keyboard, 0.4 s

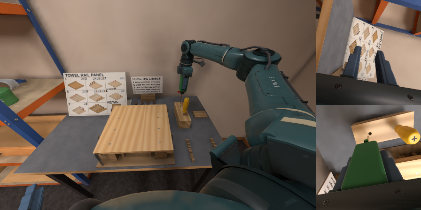R 154 308 591, 0 100 -1, 6 -1 -100, 42. L -394 430 98, -51 2 86, -2 -100 1, 26. Base. Head -32 38. Camera 541, 0 62 79, 100 0 0

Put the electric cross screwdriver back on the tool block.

R> d2 f11 s6 x10
